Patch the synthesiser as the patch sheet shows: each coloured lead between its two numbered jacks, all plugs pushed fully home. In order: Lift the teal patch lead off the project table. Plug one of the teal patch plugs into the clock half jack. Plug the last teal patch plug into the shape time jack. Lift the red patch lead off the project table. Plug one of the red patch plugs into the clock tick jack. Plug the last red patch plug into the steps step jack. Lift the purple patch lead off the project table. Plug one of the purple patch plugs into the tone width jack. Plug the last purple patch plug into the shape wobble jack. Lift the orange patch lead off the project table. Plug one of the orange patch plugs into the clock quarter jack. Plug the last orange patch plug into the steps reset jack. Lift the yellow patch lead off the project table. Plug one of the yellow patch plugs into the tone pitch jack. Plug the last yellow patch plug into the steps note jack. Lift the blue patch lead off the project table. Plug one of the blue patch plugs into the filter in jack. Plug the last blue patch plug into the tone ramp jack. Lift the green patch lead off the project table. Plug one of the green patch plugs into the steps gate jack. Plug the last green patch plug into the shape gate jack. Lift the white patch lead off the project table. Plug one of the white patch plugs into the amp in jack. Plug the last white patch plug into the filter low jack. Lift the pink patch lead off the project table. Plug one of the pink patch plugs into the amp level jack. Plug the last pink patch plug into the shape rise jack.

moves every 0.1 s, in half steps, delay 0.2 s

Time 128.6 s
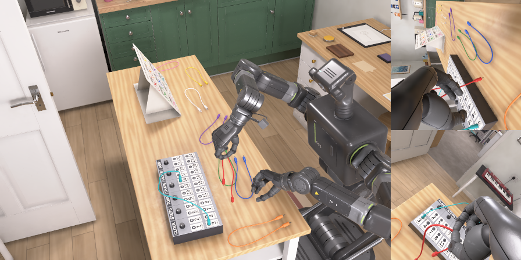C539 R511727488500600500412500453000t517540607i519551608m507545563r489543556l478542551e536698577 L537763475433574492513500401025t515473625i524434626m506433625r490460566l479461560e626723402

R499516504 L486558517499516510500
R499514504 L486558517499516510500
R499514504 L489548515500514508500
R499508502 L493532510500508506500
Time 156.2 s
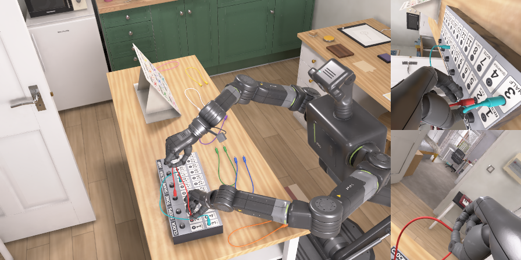C539 R466724477470594484417466455000t517540607i519551608m507545563r489543556l478542551e533708566 L477778470441580486523500403014t515468625i523439625m506438625r490460566l478461559e580732426

hold
hold
hold
hold
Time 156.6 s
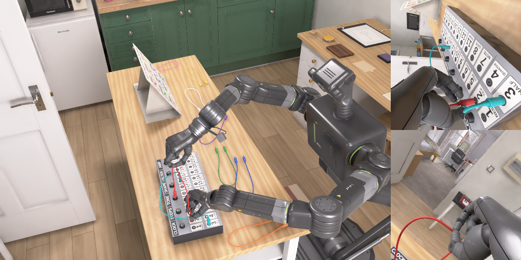C539 R466724477470594484417466455000t517540607i519551608m507545563r489543556l478542551e533708566 L477778470441580486523500403014t515468625i523439625m506438625r490460566l478461559e580732426

hold
hold
hold
L503500503
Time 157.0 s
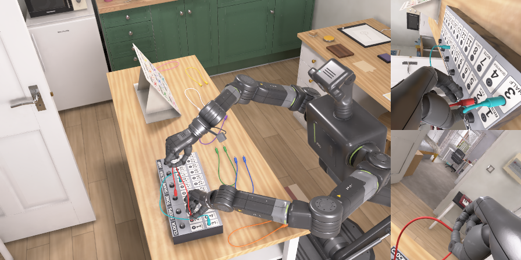C539 R466724477470594484417466455000t517540607i519551608m507545563r489543556l478542551e533708566 L477778470441580486523500403014t515468625i523439625m506438625r490460566l478461559e580732426

Lt500498500m500502500
Lt500495500i500504500m500505500
Lt500495500
L500500500t500495500m500505500
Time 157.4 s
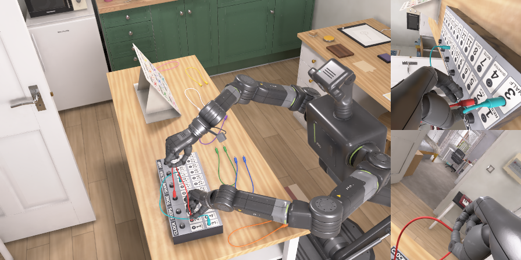C539 R466724477470594484417466455000t517540607i519551608m507545563r489543556l478542551e533708566 L477778471441580486523500403012t515466625i523439625m506440625r490460566l478461559e581732426

Lt500495500i500504500m500505500
Lt500497500i500499500m500505500
L501502502500502500500t500500499m500505500
Li500499500m500506500
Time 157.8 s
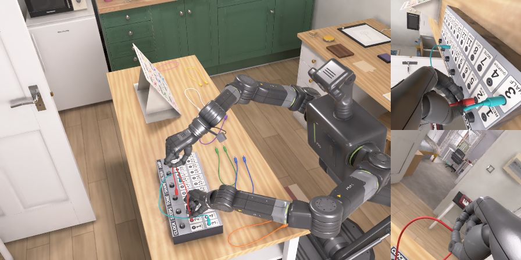C539 R466724477470594484417466455000t517540607i519551608m507545563r489543556l478542551e533708566 L477778470441580486524500403003t515463625i524442626m506446626r490460566l478461559e580732426

Lt501492498i500504499m500503498
Lt501485496i499508498m499504497r500500497l501500498
Lt501484496m499503497
Lt502484494i498509497m499505497r500500497l501500497
